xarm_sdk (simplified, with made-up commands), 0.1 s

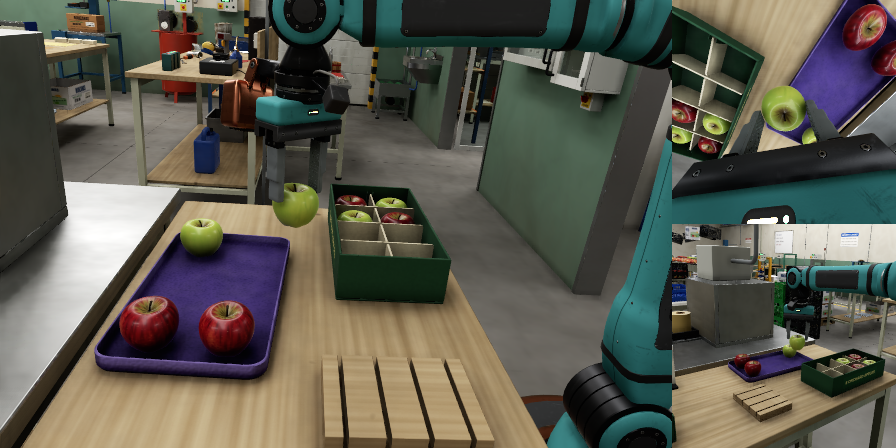R 634 28 1017, 0 1 -100, 70 72 1, 59. Camera 591 675 1238, -2 -92 -39, -100 -1 8
arm.set_servo_cartesian([634.4, 28.1, 1016.9, 179.7, -0.1, 135.7])
arm.set_gripper_position(457)

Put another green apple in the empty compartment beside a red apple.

arm.set_servo_cartesian([569.5, -7.5, 1017.9, 180.1, 0.2, 136.6])
arm.set_gripper_position(437)
